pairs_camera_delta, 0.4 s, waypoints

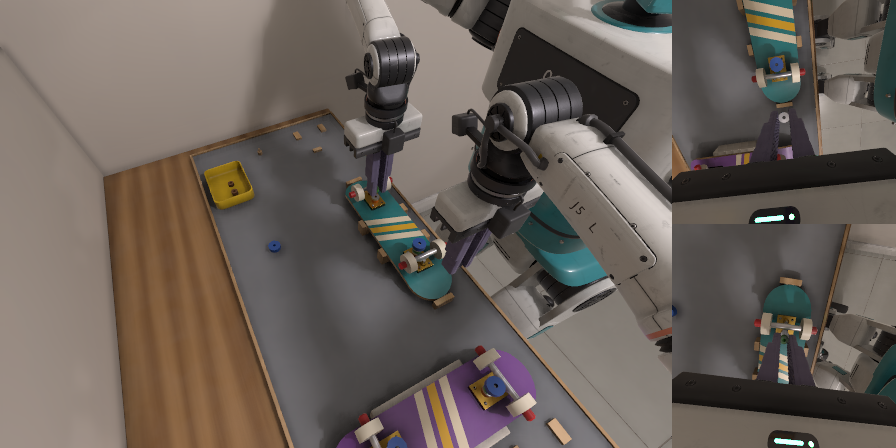R 84 -77 686, 2 61 79, 90 -36 25, 12. L 188 57 513, 3 61 79, 90 -36 25, 17. Base. Camera 588, -2 -61 -79

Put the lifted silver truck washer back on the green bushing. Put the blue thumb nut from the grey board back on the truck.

R: position x=+1 y=+11 z=+14 grip=-12 | L: position x=+0 y=+0 z=+0 grip=-16 | base forward=+0 left=+0 turn_left=+0.0
